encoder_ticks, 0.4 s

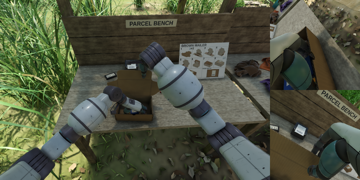R joints 48 21 -39 109 11 -91 43, 724 -50 290, 17 0 -99, 99 -2 17, 32, tips 21 31 154, 30 84 155, 6 84 155. L joints 36 24 -42 92 61 -68 -52, 605 4 22, 11 -1 -99, -7 100 -1, 93, tips 20 0 153, 29 -114 155, 6 -113 155. Torso joints 564. Base. Head 0 46. Camera 111 0 766, 70 0 -72, 0 -100 0
2594,2282,1609,3286,2174,1013,2534,32,21,31,154,30,84,155,6,84,155,2456,2320,1568,3090,2741,1272,1451,93,20,0,153,29,-114,155,6,-113,155,564,0,0,2048,2048,2569

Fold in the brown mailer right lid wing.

2602,2279,1611,3281,2176,1013,2531,32,21,32,154,30,84,155,6,85,155,2455,2318,1567,3077,2740,1281,1437,91,21,-3,154,30,-114,155,6,-113,155,563,0,0,2048,2047,2569
